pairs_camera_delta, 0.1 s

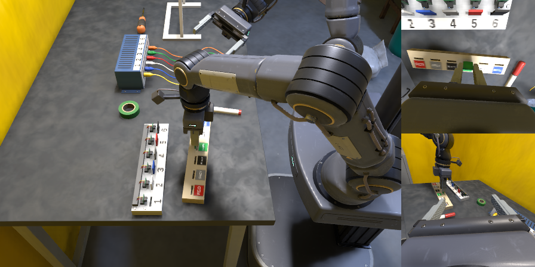R 35 -269 941, -63 67 -39, -76 -64 14, 110. L -13 8 856, 0 65 76, 9 -75 65, 24. Camera 1517, 0 -65 -76

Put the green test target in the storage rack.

R: position x=+0 y=+0 z=+0 rotation rx=+0.0 ry=-0.1 rz=+0.0 | L: position x=+4 y=+2 z=+2 rotation rx=+0.0 ry=-0.3 rz=+0.3 grip=-11
